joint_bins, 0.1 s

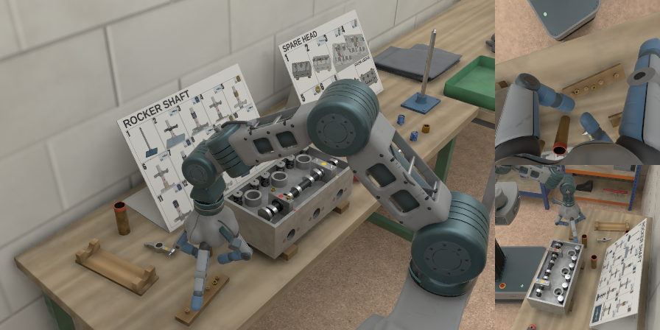R joints 91 -96 39 89 0 52 -10, 494 -129 72, -1 0 -100, 97 26 -1, 19, tips 0 -19 128, 124 0 138, 0 19 128, -123 0 138. Torso joints 592. Base. Camera 34 570 908, 39 -72 -57, -89 -46 -1

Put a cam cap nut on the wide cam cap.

129 127 135 126 128 123 128 29 128 128 128 128 128 128 128 128 128 128 128 128 129 128 128 128
